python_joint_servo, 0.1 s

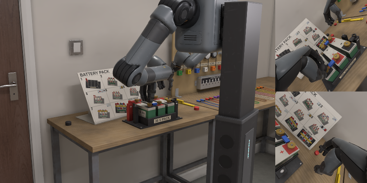R joints 17 86 -69 122 1 -39 92, 442 -299 149, -1 0 -100, 100 0 -1, 45, tips 17 16 123, 26 78 124, 6 77 125, -15 77 121. L joints 21 37 -78 120 -6 -66 62, 365 -30 145, 1 0 -100, -87 50 -1, 24, tips 16 -25 124, 25 -65 125, 6 -66 125, -14 -59 121. Torso joints 838. Base. Camera -563 1270 538, 60 -77 -22, -79 -61 0
right.servo_j([0.300, 1.493, -1.207, 2.132, 0.025, -0.681, 1.600])
right.gripper.move(0.045)
right.move_thumb(0.017, 0.016, 0.123)
right.move_index(0.026, 0.078, 0.124)
right.move_middle(0.006, 0.077, 0.125)
right.move_ring(-0.015, 0.077, 0.121)
left.servo_j([0.362, 0.651, -1.367, 2.097, -0.105, -1.160, 1.086])
left.gripper.move(0.024)
left.move_thumb(0.016, -0.025, 0.124)
left.move_index(0.025, -0.065, 0.125)
left.move_middle(0.006, -0.066, 0.125)
left.move_ring(-0.014, -0.059, 0.121)
torso.move(0.838)
base.move(0.000, 0.000, 0.000)

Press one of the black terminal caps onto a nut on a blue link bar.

right.move_thumb(0.017, 0.016, 0.124)
right.move_index(0.027, 0.078, 0.124)
right.move_middle(0.006, 0.078, 0.125)
left.servo_j([0.361, 0.646, -1.368, 2.085, -0.108, -1.152, 1.088])
left.gripper.move(0.009)
left.move_thumb(0.020, -0.048, 0.117)
left.move_index(0.024, -0.052, 0.121)
left.move_middle(0.006, -0.058, 0.122)
